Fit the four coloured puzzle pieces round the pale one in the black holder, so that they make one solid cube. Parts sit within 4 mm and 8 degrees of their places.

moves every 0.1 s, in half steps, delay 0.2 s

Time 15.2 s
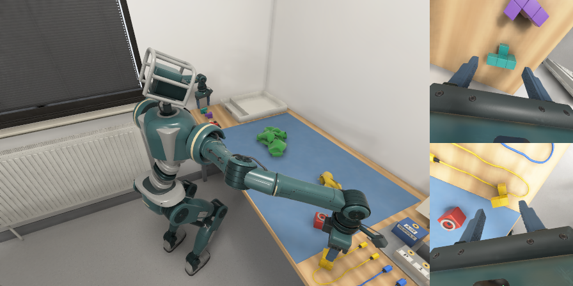C536 R584672337500600500450500413061e514610363 L470682621501600501420501440080e405616583

L500520500500502500460
L500506498500500500460
L500502500500500500460
L500500500500500500490
L500500500500500500490
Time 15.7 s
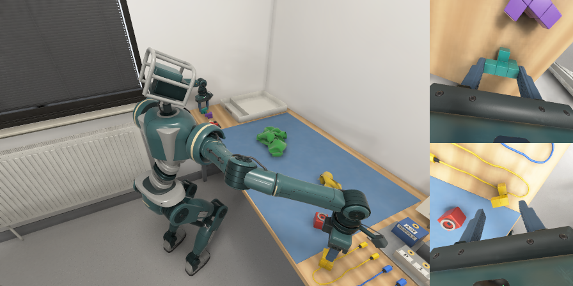C536 R584672337500600500450500413061e514610363 L470688621500600500420501440056e405620584

L500500500500500500490
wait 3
L500490498500498500500
L501472494500490500500
L507440482500474500500
L513416471500454500500
L518422458500438500500
L519444449500426500500e501456485
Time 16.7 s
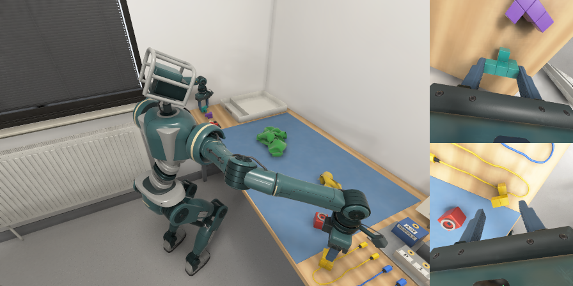C536 R584672337500600500450500413061e514610363 L470682620500600500426501433055e405617583

L518470447500420500500
L520488447500420500500
L520500447500420500500
L518502447500418500500
L518500447500418498500e510476490
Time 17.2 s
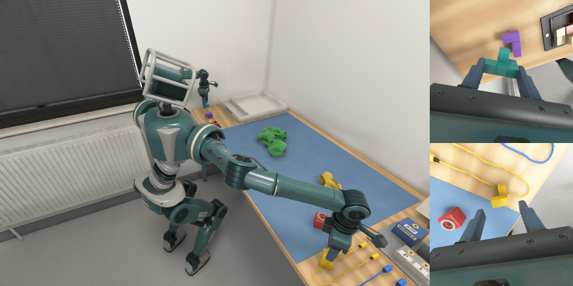C536 R584672337500600500450500413061e514610363 L476669605500600501492501400055e405606579

L520500447498420498500e511482492
L520500447500420500500e510496498
L520500447500420500500e513492495
L520500447500418500500e516480489
L520500447500418498500e517474484
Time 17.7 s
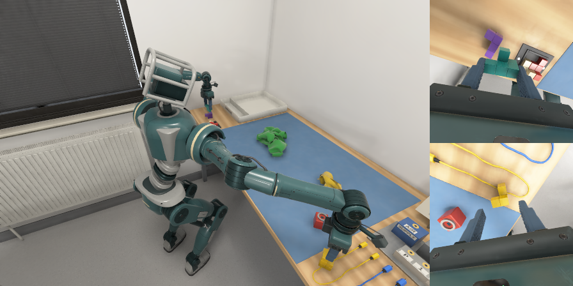C536 R584672337500600500450500413061e514610363 L480669592500600501557500418055e407603578

L518500447500418498500
L518502447500420500500e520486490
L520508447500420500500e523494493
L519518449500422500500
L515524454500430498500
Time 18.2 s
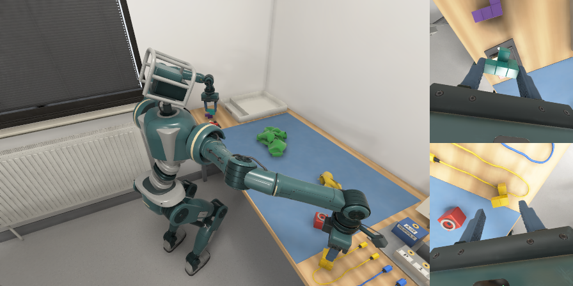C536 R584672337500600500450500413061e514610363 L486669577501600501598500480055e412597575

L513528465500444498500
L508522478500464500500
L504512489500484500500
hold
L500502500
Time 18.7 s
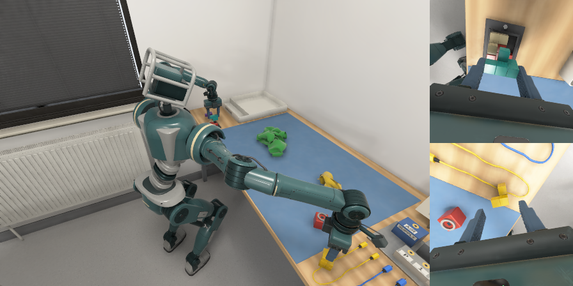C536 R584672337500600500450500413061e514610363 L490675567501600501593499536055e419595572

hold
hold
hold
L500504502498498500500
L500508502
L500510500
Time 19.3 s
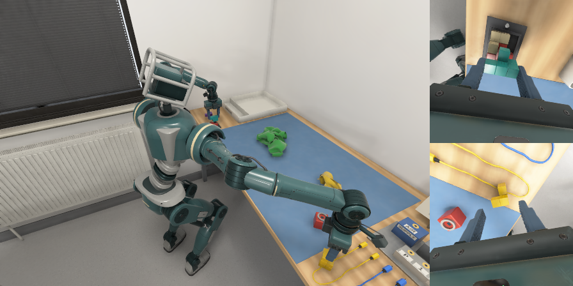C536 R584672337500600500450500413061e514610363 L490676566501600501593499537055e419595572

L500510498e502514508
L500510498e498518511
L498510500e498518511
L498508500
L498510498
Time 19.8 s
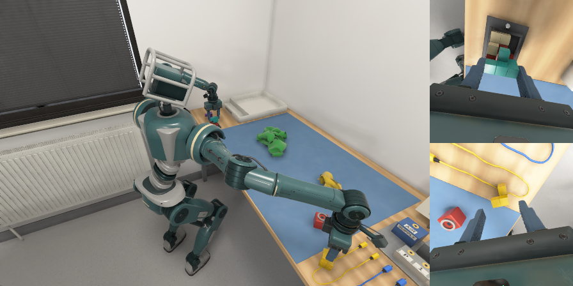C536 R584672337500600500450500413061e514610363 L490679566501600500592499538055e419598574

L500510498
L500510500
L500510500
L500508500
L500504500
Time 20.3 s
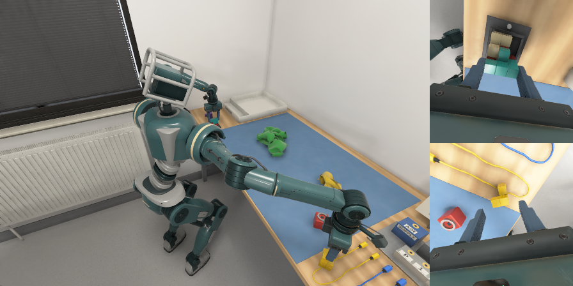C536 R584672337500600500450500413061e514610363 L490681566501600500592499538055e419600575

hold
hold
L500502500500500500516
hold
hold
hold
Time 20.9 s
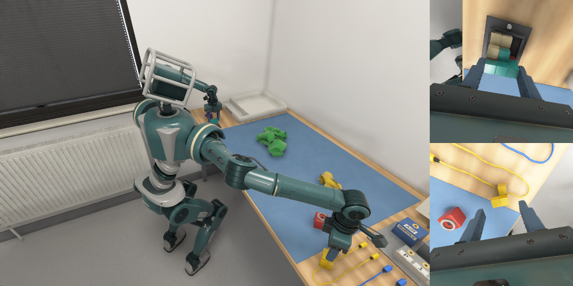C536 R584672337500600500450500413061e514610363 L490682566501600500592499538060e419600575

hold
hold
R500504500
R502510502
R505524503502500500500 L500494500
R505542503 L500482500
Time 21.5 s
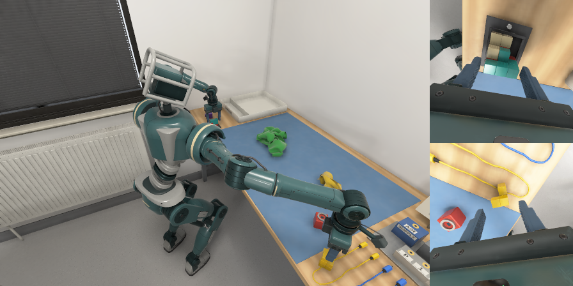C536 R584673337500600500450500413061e514610363 L490683566501600500592499538071e419600575

R502550502500502500500 L493456504500502500500
R502546500 L477420509
R500532498500500500460 L447406512500506502509
R500518498500500500460 L412416521500510502500
R500506500500500500460 L387442528498514500500
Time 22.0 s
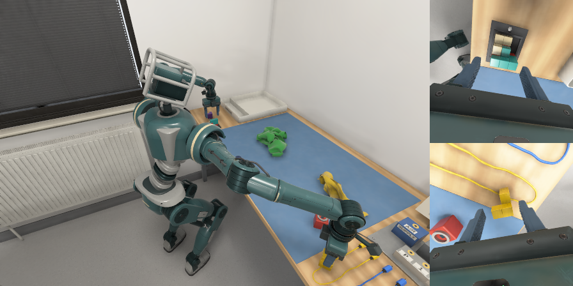C536 R585684338500600500450500414061e515613363 L486670567501600500593499537071e415597574

R498500502500500500460 L378472530498514500500
R500500502500500500460 L380494530498514502500e378548504
R500500500500500500490 L385500529498514502500e387558498
R500500500500500500490 L409502522500510502500e413550493
R500500500500500500490 L443502513500506502500
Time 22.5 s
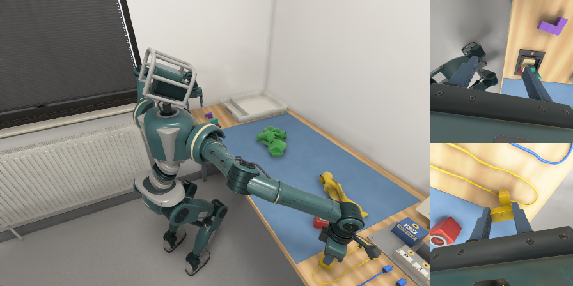C536 R585685338500600501450501414037e516614362 L452659576501600500597499524080e377603574

L473502507500504502500
hold
hold
hold
hold
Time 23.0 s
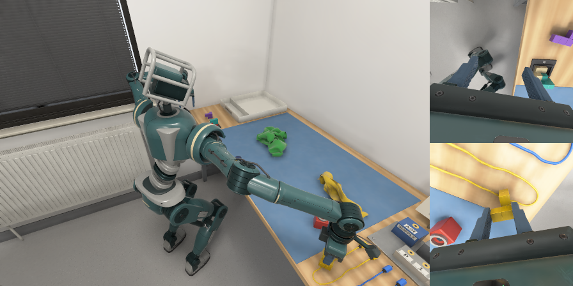C536 R585685338500600501450501414036e516614362 L445659578500600500598500521080e369608573

hold
R500494500
R500488500
R500472498
R498456500
R496450509500498500500
R492452522500494500500
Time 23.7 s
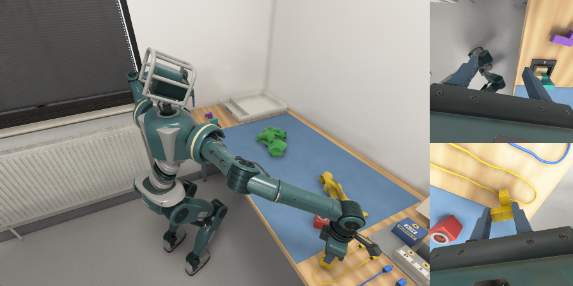C536 R585682338500600501450501414036e515613363 L445659578500600500598500521080e369607573

R485466546500486500500
R477482570500478500500
R472492595500472500500
R471498612500468500500e459480498
R473502622500464500500e471486500
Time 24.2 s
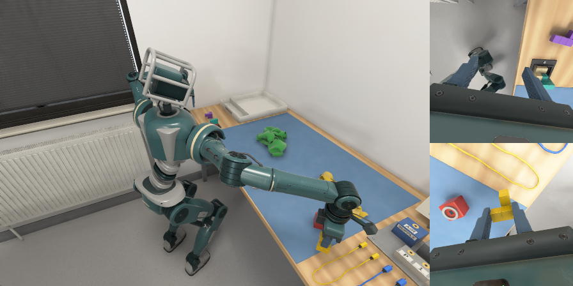C536 R581672347500600500459500409036e509606363 L445659578500600500598500521080e370607573

R476504625500464502500e486488503
R478508627500466502500e501492504
R481512630502464500500
R483514632502464500500
R485514631502464502500
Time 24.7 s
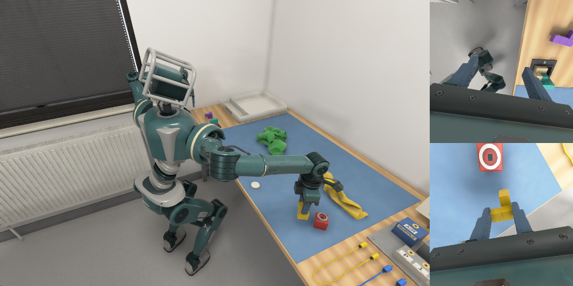C536 R574672380500600499489499401036e503601364 L445659578500600500598500521080e370607573

R485512631500464502500
R485508631500466500500
R483506630502466500500e575530518
R480504628502464502500e584544522
R478502629502464502500e594556532
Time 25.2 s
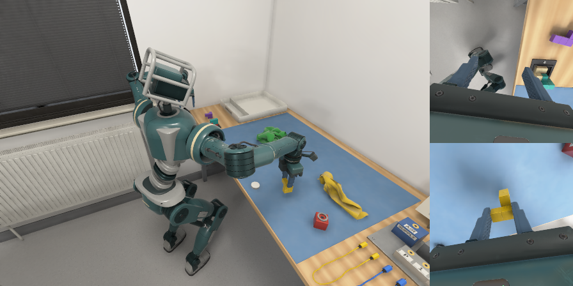C536 R568675419500600499526499403036e519604368 L445659578500600500598500521080e370607573

R476502625502466500500e600574543
R476500605502472500500
R476500586500476502500
R477502578500478502500
R473502581500478502500e571642592
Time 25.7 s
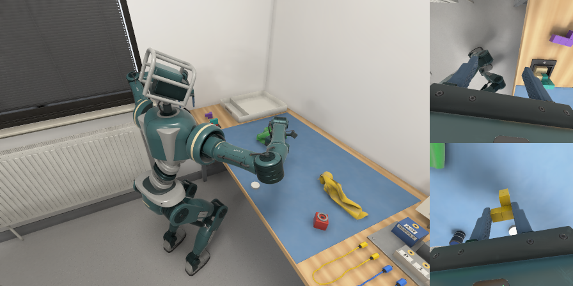C536 R563675448500600499553499415036e540619377 L445659578500600500598500521080e369608573

R468498588500476502500e561612612
R462494597500472500500e553566622
R452490607500468500500e547524623
R445484613502466500500e539494625
R439480614502464500500e529470625
